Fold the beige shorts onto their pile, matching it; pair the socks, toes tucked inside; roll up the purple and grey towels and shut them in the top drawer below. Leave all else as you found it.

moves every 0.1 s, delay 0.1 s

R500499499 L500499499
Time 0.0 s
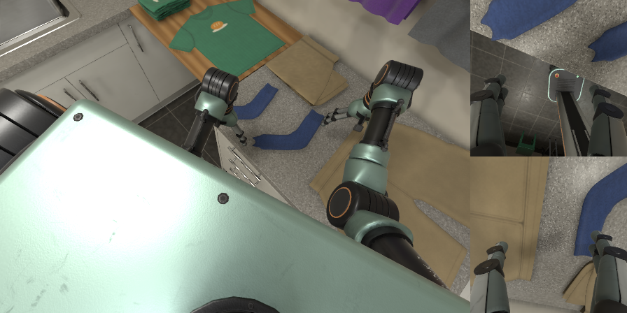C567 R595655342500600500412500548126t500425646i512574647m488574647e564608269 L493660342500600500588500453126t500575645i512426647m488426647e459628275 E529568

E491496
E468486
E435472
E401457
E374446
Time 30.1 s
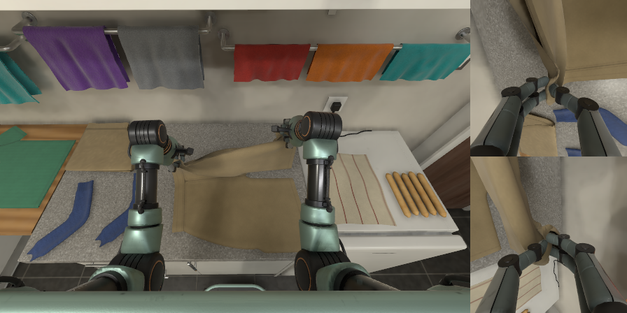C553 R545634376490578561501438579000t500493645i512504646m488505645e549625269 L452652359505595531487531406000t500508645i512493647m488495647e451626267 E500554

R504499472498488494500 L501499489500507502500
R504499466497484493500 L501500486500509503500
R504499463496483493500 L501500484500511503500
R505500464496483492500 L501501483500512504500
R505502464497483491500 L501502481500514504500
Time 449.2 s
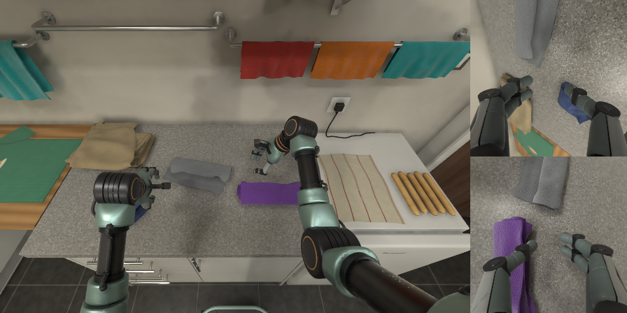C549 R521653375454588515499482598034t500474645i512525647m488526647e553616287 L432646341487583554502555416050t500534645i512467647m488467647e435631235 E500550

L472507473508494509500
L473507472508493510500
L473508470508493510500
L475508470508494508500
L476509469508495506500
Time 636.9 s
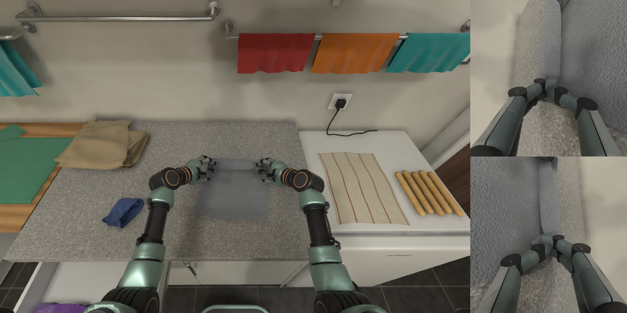C549 R525662377449556565499424565000t500499641i512497642m488504647e557629260 L480662379549556567501576435000t500505643i512504642m488491647e450628260 E500550

R500496501t500482505m500514501 L500496501t500514503i500482505m500492500
R500496500499500500500t500482505m500509501 L500497500499500500500
R500498497496500500500t500487503m500503500 L500498497497500500500t500504501m500498500
R500500495494500500500t500490502 L500499495494500500500
R500501493493500500500i500501500m500499500 L500500493493500500500
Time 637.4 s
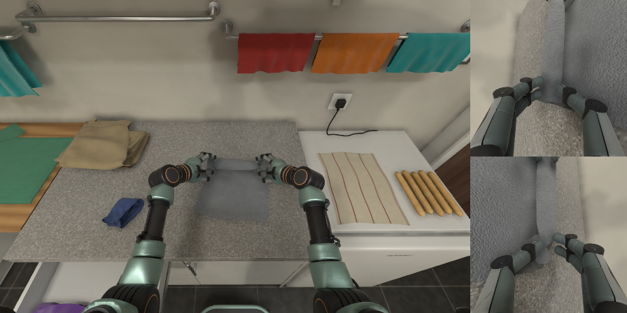C549 R525661378449558564499426567017t500482645i512515647m488517647e557629261 L480662379549558565501574433017t500518646i512485647m488484646e451628261 E500550

R500501493492500500500 L500499493493500500500t500499500
R500502492492500500500 L500499494493500500500
R500502492492500499500 L501499494492500500500
R500502492492500500500t500494502 L500499494493500500500
R500502492492500500500t500494502 L500499493493501500500
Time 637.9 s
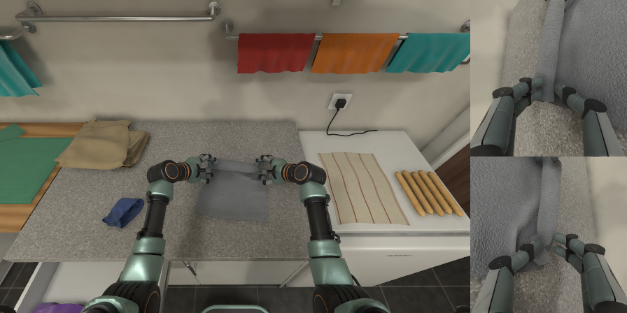C549 R525661375450566556499435576017t500481645i512516647m488516647e556628263 L480662375549566556501564423016t500517646i512485647m488484646e451628263 E500550

R500502492492500500500 L500500493493501500500
R500502493493500500500t500494502 L500500494493500501500
R500502495t500495502 L500500496
R501502497498500499500 L500498498498500500500
hold
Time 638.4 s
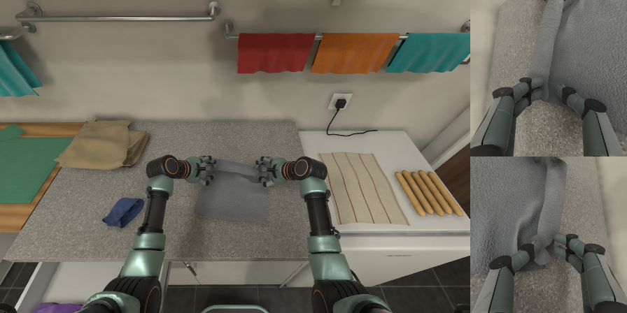C549 R525662372450571549500443582017t500482645i512516647m488516647e556628264 L480662373549572549501556417016t500517646i512485647m488484646e451627264 E500550

L500499499
hold
hold
L501499500
L502500500
Rt500495502
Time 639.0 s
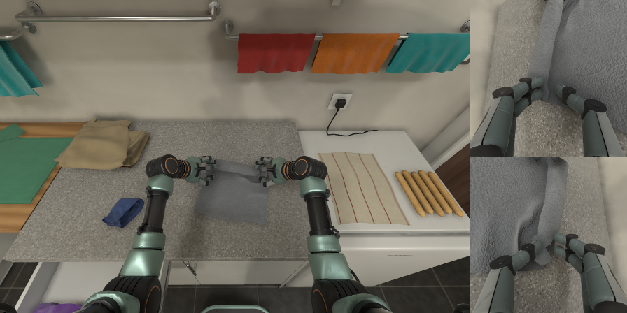C549 R525662372450572548499444583016t500482645i512516647m488516647e556628264 L480662373549572549501556417016t500517646i512485647m488484646e451627265 E500550

hold
hold
R500497498t500486502i500508500m500508500 L500494499t500508500i500491500m500492500
R500492498500499500500t500484501 L500489499
R500486498t500484501 L500484499i500493500
R500483499499500500500t500489500 L500482499
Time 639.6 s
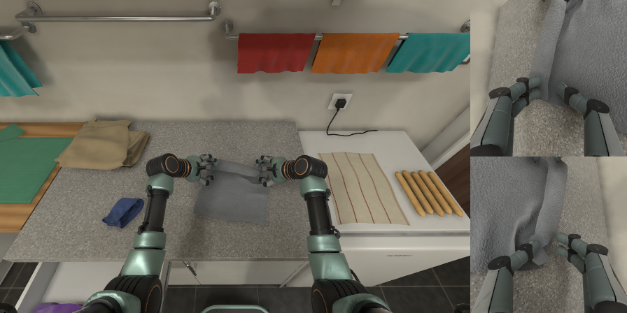C549 R525660372450572548499444583032t500473646i512522647m488522647e556628264 L480660373549572549501556417029t500524646i512478647m488477646e451627265 E500550

R500483500496500500500t500494500 L500483500496500500500
R499487501492500500500t500501500 L500488501492500501500
R499492504489500499500t500507499 L501492504489500501500
R499494507488501499500t500509499 L501495506487500501500
R499495509487500499500 L501495508487499501500
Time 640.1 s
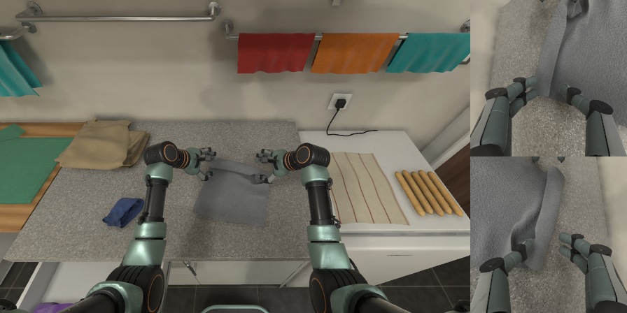C549 R525654373450578539499455589037t500470646i512524647m488524647e555624273 L480654374549578540500546411032t500525646i512476647m488476646e452623274 E500550

R498495509487500499500 L501495509487499502500
R498495510488500499500 L502495510488500502500
R497495511487501499500 L502495511487500501500
R498496513487501499500 L502497512487499501500
R497496514488500499500 L502496513488499502500
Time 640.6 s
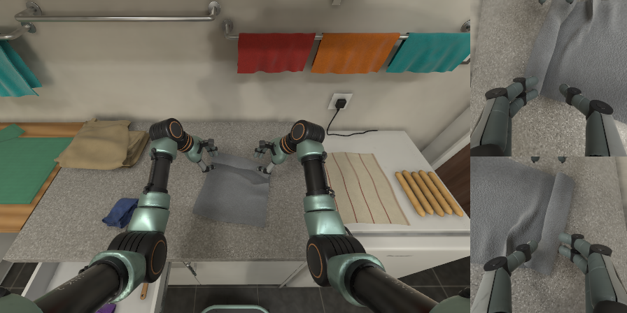C549 R524652378452586520499477597032t500474646i512524647m488524647e555615289 L481652379547586521501523403032t500525646i512476647m488476646e451613290 E500550

R498497511491500500500 L502497510490500501500
R498497506493500500500 L502497507493500501500
R500498501
R500498499
hold
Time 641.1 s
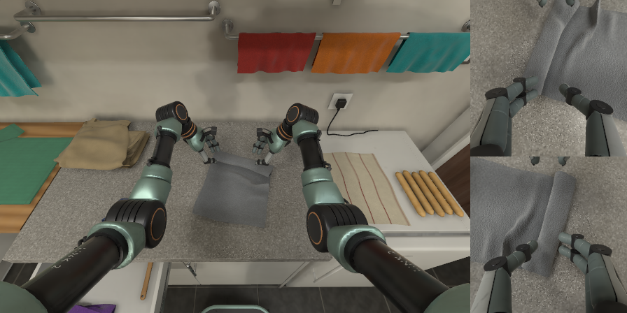C549 R523651382453588508499490599032t500475646i512524647m488524647e555608297 L482652383545589510501510401032t500525646i512476647m488476646e452606297 E500550

hold
hold
hold
hold
R500499499 L499498499
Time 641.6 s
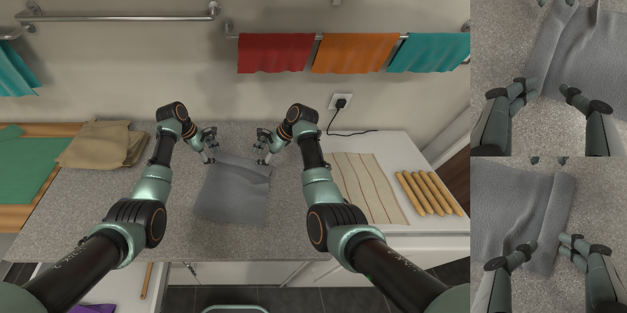C549 R523652382453588509499489599032t500475646i512524647m488524647e555608297 L482652383545589510501510401032t500525646i512476647m488476646e452606297 E500550

hold
hold
hold
B503500500
B512500500
B521500499
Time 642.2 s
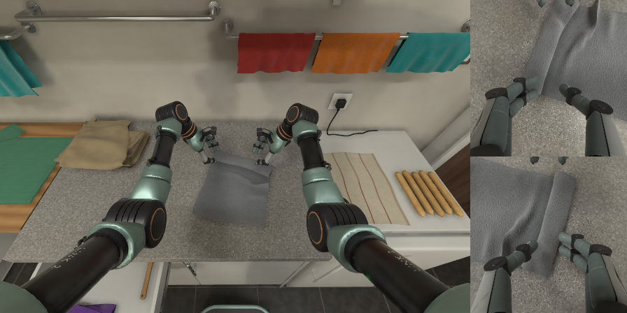C549 R523651382453588509499489599032t500475646i512524647m488524647e555608299 L482651383545589510501511401032t500525646i512476647m488476646e451606299 E500550

B523500499
B515499499
hold
hold
hold
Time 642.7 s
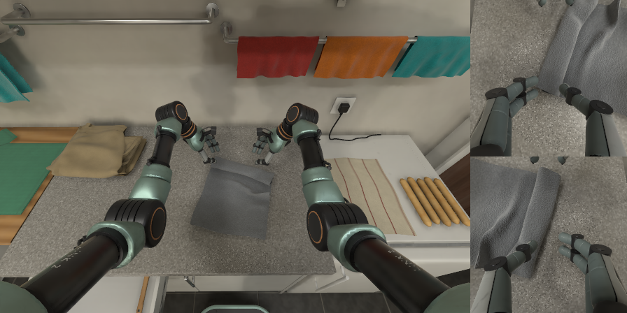C550 R523652380453588508499490599032t500475646i512524647m488524647e555608293 L481652381545589509501510400032t500525646i512476647m488476646e451606294 E500550

hold
hold
hold
hold
hold
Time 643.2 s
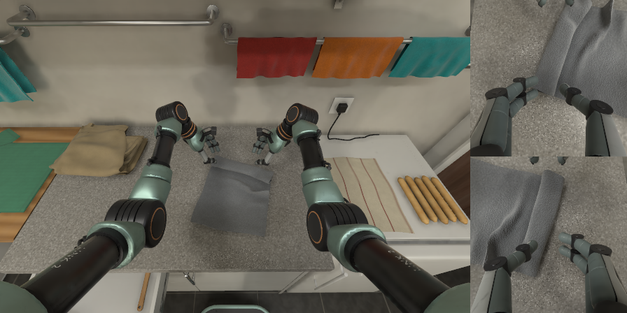C549 R523652382453588509499490599032t500475646i512524647m488524647e555607297 L482652383545589510501510401032t500525646i512476647m488476646e451606297 E500550

hold
hold
R502499497 L502500501
R505501497499500500500 L504501506499500500500
R508502495498500500500 L507501510498500500500
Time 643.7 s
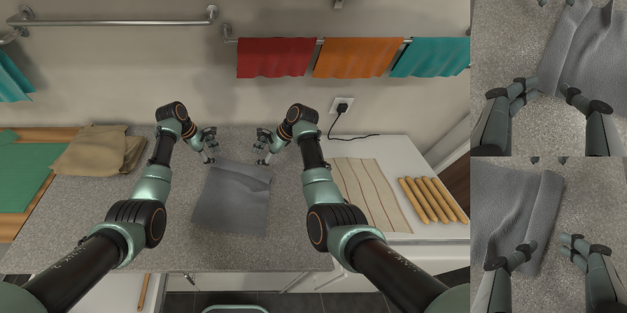C549 R524651382453588509499489599032t500475646i512524647m488524647e556608297 L482652384545589510501510401032t500525646i512476647m488476646e452605299 E500550

R509503493498500500500 L508502510498500500500
R509503492498500500500 L509502510498500500500
R508502492497500500500 L509502510498500500500
R507502493497500500500 L507502508498500500500
R506503495497500500500 L505503506498500500500
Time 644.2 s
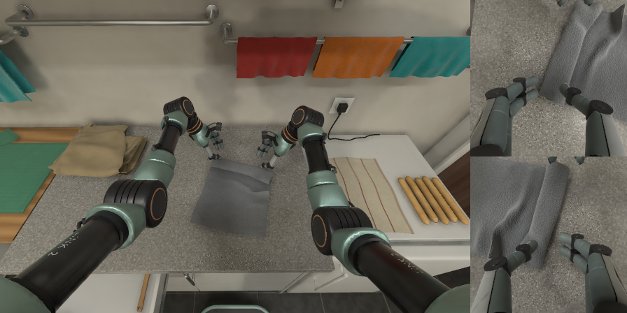C549 R528653379453588505499494600032t500475646i512524647m488524647e559609296 L486653390545589506501506400032t500525646i512476647m488476646e453593308 E500550

R504503496 L503503505498499500500
R503503497498500500500 L502502503498499500500
R502508497 L501506500500499500500e499468514
R501511499 L500509499503498500500e500487507
R500510499 L500511497e500501498
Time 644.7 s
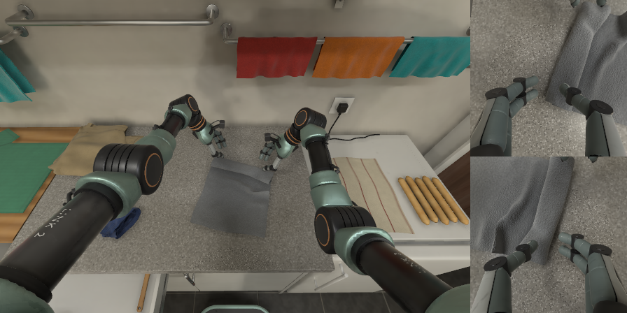C549 R530657377453588502499497600032t500475646i512524647m488524647e560609296 L488657393545589504502504400032t500525646i512476647m488476646e453579314 E500550

R499506500 L499506496502499500500e500506498
R499503499 L499503495e500506498
hold
R500499499
hold
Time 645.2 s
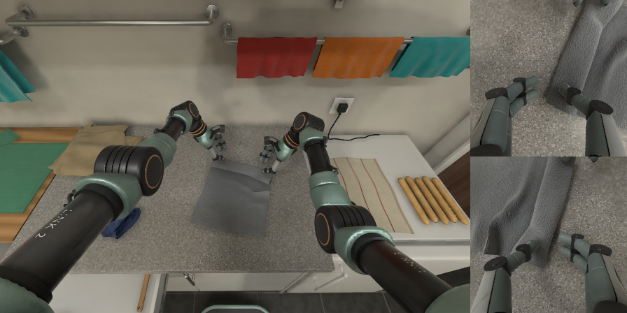C549 R530660378453588502499497600032t500475646i512524647m488524647e560609296 L488660393545589507503506400032t500525646i512476647m488476646e453581313 E500550

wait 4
R500498498
hold
hold
hold
R500502498 L500501496
R500505498 L500504495501500500500e500506498
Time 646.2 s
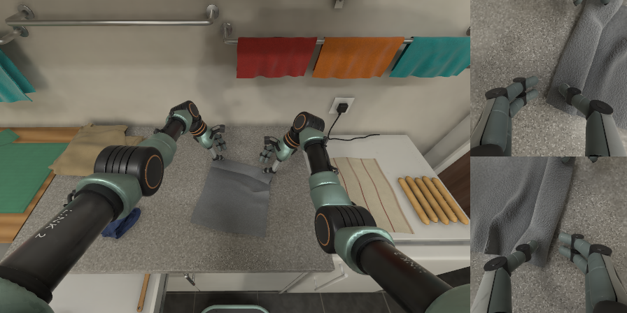C549 R530660378453588502499497600032t500475646i512524647m488524647e560609296 L488661393545589507503506400032t500525646i512476647m488476646e453581314 E500550

R500509497 L500507495502499500500e500510497
R499510496 L500509495e500505496
R499509496 L500507495
R500507497 L499506495501500500500
hold
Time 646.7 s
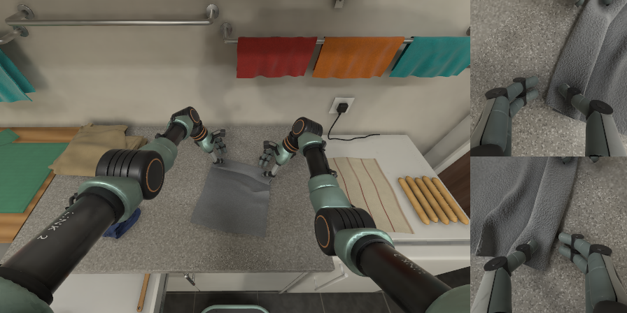C549 R530665377453588502499497600032t500475645i512524647m488524647e560610296 L488665392545589509504508400031t500525645i512476647m488476646e453583313 E500550

hold
hold
R500500498t500504500i500495500m500496500 L499500495t500496500i500505500m500504500
R500500496m500495500 L499500494499501500500m500505500e500501499
R500500495501500500500t500505500i500495500m500495500 L499500493t500495500i500506500
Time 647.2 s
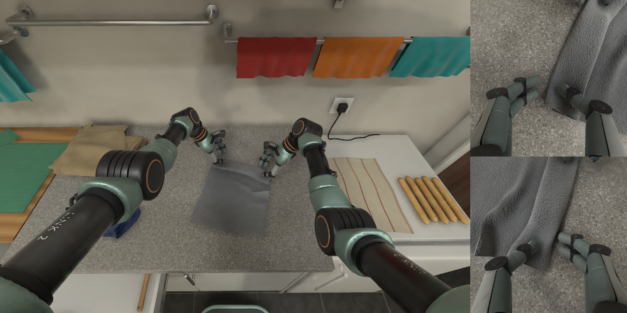C549 R530665376453588502499497600026t500478645i512521647m488521647e560610295 L488665392545589508504508400026t500522645i512479647m488478646e453584313 E500550

R500499495502500500500t500504500i500494500m500495500 L499500493499501500500t500496500i500506500m500505500
R500500495502500500500t500504500i500494500m500495500 L499500493499501500500t500496500i500506500m500505500e500499500
R499500495502500500500t500504500i500494500m500495500 L499499494499501500500t500496500i500506499m500505500e500495502
R499500496503500500500t500504501i500494500m500495500 L499499494500501500500t500497501i500506500m500505500e500509496
R500500495t500504501i500494500m500495500 L499500493501501500500t500496501i500505500m500505500e501526487
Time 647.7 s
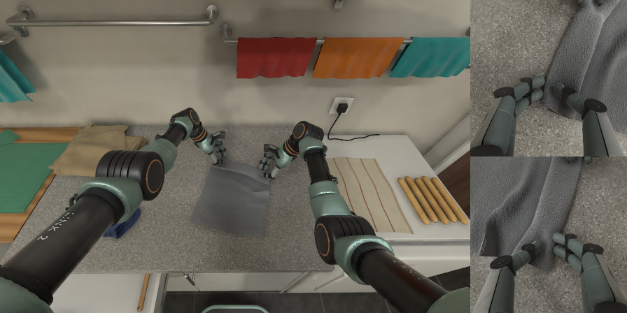C549 R530665375453588505499494600012t500485645i512513647m488514647e560613292 L488665390546589506502506400012t500515645i512487647m488485647e453585312 E500550

R500499496502500500500t500504501i500494500m500495500 Lt500496500i500505500m500505500
R499500497502500500500t500505500i500494500m500494500 L499499495502500500500t500495500i500505500m500505500
R499501498502500500500t500506500i500494500m500494500 Lt500496500i500505500m500506500
Rt500506499i500493499m500493499 Lt500495500i500505500m500506500
R500500499t500501499i500493499m500492499 L500499498501500500500t500495500i500506499m500506499
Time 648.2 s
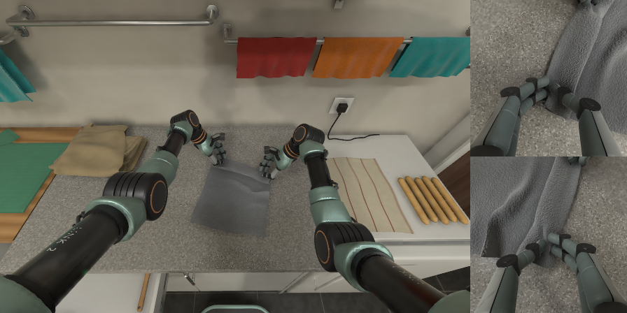C549 R530665374453588508499491600001t500490646i512506648m488511648e560615290 L488665389546589508501508400000t500510646i512494647m488491647e453594308 E500550

Rm500491498 Lt500495500i500506499m500507499
Rm500491498 Lt500499499m500508499
Rt500508497i500493497m500492496 Lt500499499
Rt500520491i500485492m500485492 Lt500486493i500509495m500511494
Rt500530482i500477486m500477486 Lt500474486i500517490m500519489
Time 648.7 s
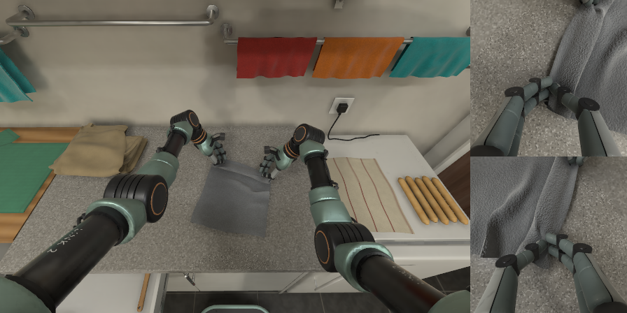C549 R530665374452588508499491600000t500491645i512501647m488506647e560615289 L488665389546589508501509400000t500510646i512499646m488494648e453595307 E500550

Rt500530481i500477486m500475485 Lt500466478i500522486m500525484
Ri500484489 L499500498t500469480
Rt500526483i500486491 Li500518489
R500499499501500499500
R500497499502500499500 L499497498502500500500
R500495499504500500500 L499495497504500500500
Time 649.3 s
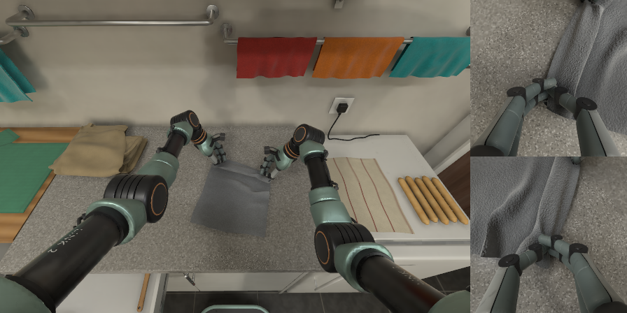C549 R530665374453588508499490599000t500494644i512493643m488506647e559615289 L488665389546589509501509400000t500505645i512503644m488494647e453596306 E500550

R500492499506500500500 L500492495506500500500
R500489499508500500500 L500488494508500500500
R499488500509500500500 L500487493509500500500
R499488499508500500500 L499487494509500500500
R499490499507500500500 L500490495507500500500
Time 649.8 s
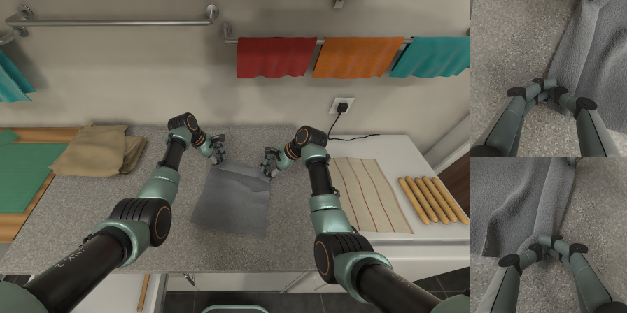C549 R530660374453586519499478598000t500495644i512493643m488506647e559619283 L488660387545587520501522402000t500505645i512503644m488494647e455608295 E500550

R500493500505500500500 L500493497505500500500
R500496500 L500496498503500500500
hold
hold
hold
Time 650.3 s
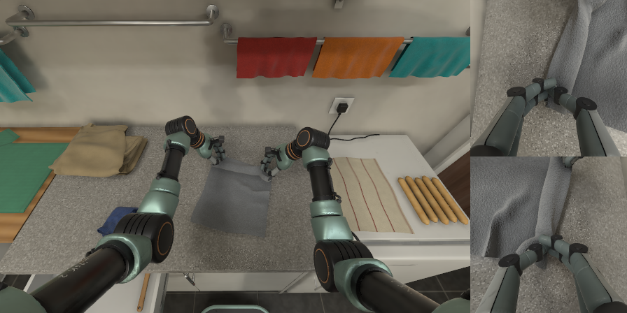C549 R530658375453585524499473596000t500495644i512493643m488506647e559620282 L488658387545586525501528404000t500505645i512503644m488494647e455611292 E500550

hold
R500497499504500500500 L500497498503500500500
R500496499507500500500 L500496497507500500500
R500495499510500501500 L499496495510501499500
R499495499512500501500 L499494495512501499500t500472481
R500495500513500500500 L498494496513500499500
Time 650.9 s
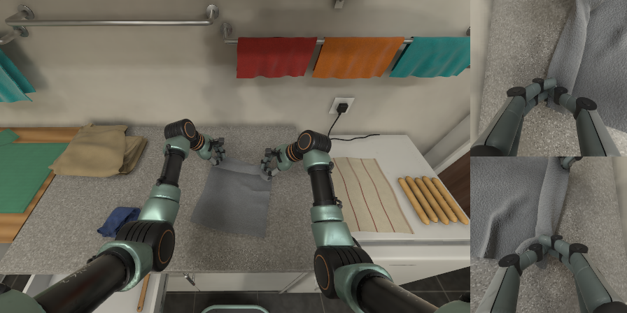C549 R530657375452581533499462593000t500495644i512493643m488506647e559623276 L488657386546582534501538407000t500505645i512503644m488494647e456616285 E500550

R499495500513499500500 L499495496514500499500
R500495501514499501500 L498496496514501499500
R500496501514500501500 L498496497513502498500
R500497501514500500500 L498496497513502498500
R499497501513500500500 L498497497513501498500
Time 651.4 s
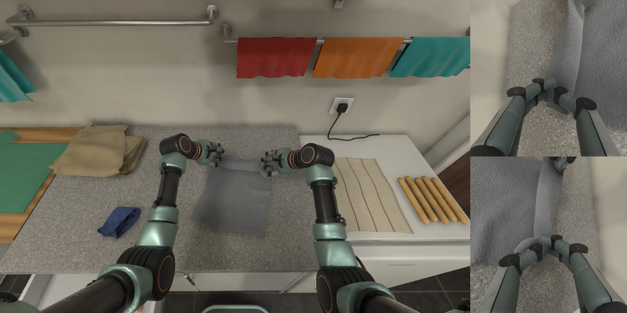C549 R530655377451571551499441581000t500495643i512493643m488506647e559627267 L487655385548571551500558419000t500505645i512503644m488494647e456622275 E500550

R499497500513500501500 L499498496514501498500
R499498501514500501500 L499498496514501498500
R500499502514500500500 L498499496514501499500
R500498502514500500500 L498499497513501499500
R499498502514500501500 L498499497514500499500
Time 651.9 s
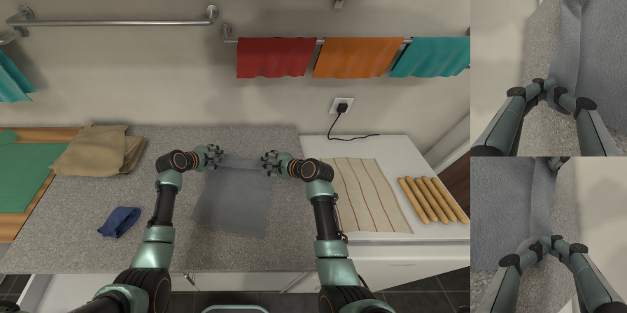C549 R530653378451557566499424565000t500495643i512493643m488506647e559629260 L486654384551556566500576435000t500505645i512503644m488494647e455626266 E500550

R499499502514499501500 L499499497514500499500
R499500502513499500500 L499499496514500500500
R499500501513500500500 L499499496514499501500
R499500500514500501500 L498500496514499501500
R499501500514500501500 L498501497513499500500
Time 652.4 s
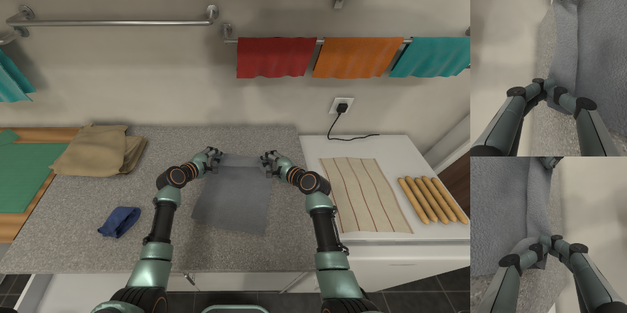C549 R529653380449539577500410545000t500495643i512493643m488506647e560630254 L486653383551538577500590456000t500504644i512503644m488494647e455628258 E500550

R499504500514500500500 L498505496513499500500
R498506500513500500500 L498506497513498500500
R499506500511500500500 L498507497511499500500
R500504499508500500500 L499504498508499500500
R500502499 L499502498
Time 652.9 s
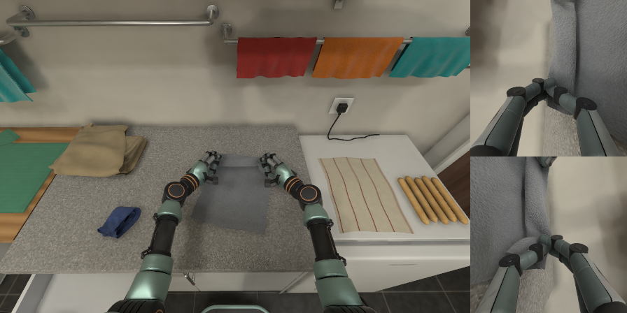C549 R529655381449521583500403524000t500496643i512493643m488506647e560630253 L485656382549521584501597476000t500504644i512503644m488494647e454629254 E500550

hold
hold
hold
R500499497 L500499497
R500499495 L500499495
R500500492 L500500493
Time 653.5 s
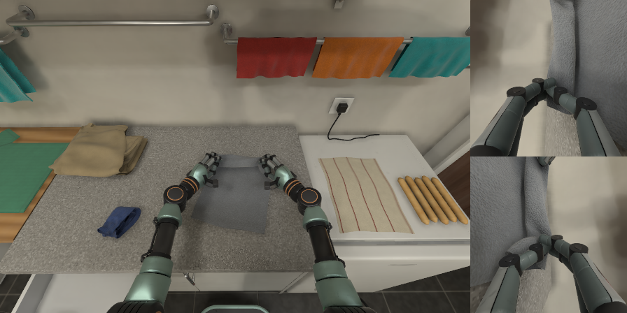C549 R529656380449519584500403522000t500496643i512493643m488506647e560630252 L485656381549519585501597477000t500504644i512503644m488494647e454629253 E500550

R500501491 L500500491
R500502490499500500500 L499501490
R500501491498500500500 L499501491498500500500
R499501491495500500500 L499502491495501500500
R499501491493500500500 L500501491493501500500
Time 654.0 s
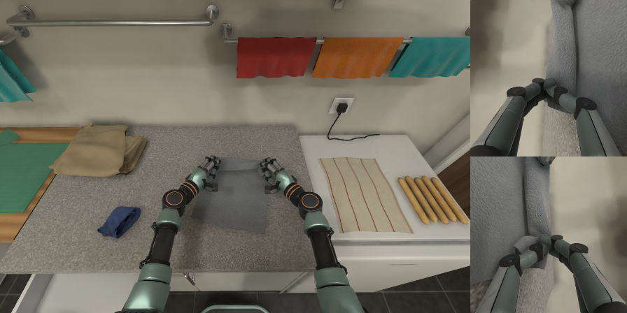C549 R529657376449522583500403526000t500496643i512493643m488506647e560631248 L485657377549522584501597474000t500504644i512503644m488494647e454630250 E500550

R499501491492500500500 L499501492493500500500
R499501491492500500500 L499502492492500500500
R499502491492500500500 L499502492492500500500
R499503491492500499500 L499502493491500500500
R499503492491500499500 L499502493491500501500
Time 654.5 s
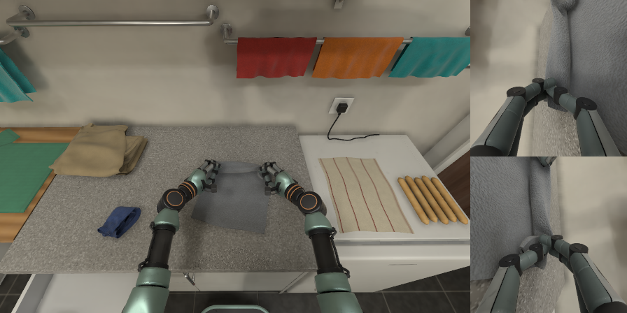C549 R528659371449534579500408540000t500496643i512493643m488506647e559631246 L484659373549534580501592460000t500504644i512503644m488494647e455630248 E500550

R500502494490500500500 L499502494491500501500
R500502494490500500500 L499502495490500500500
R500502494490500500500 L499502495489500499500
R499503494490500500500 L499503495489501500500
R499502495490500500500 L499503495490501500500
